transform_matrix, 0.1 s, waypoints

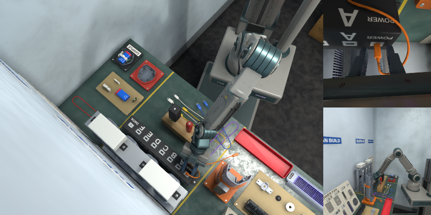R 638 -68 114, 67 -5 -74, 9 100 1, 32. Camera 804 -52 1351, -30 -17 -94, -37 93 -5
matrix: -0.738 0.088 0.669 0.638 0.071 0.996 -0.053 -0.068 -0.671 0.008 -0.742 0.114; gripper: 0.032

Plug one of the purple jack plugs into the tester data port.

matrix: -0.754 0.034 0.656 0.596 -0.003 0.998 -0.055 -0.064 -0.657 -0.043 -0.753 0.156
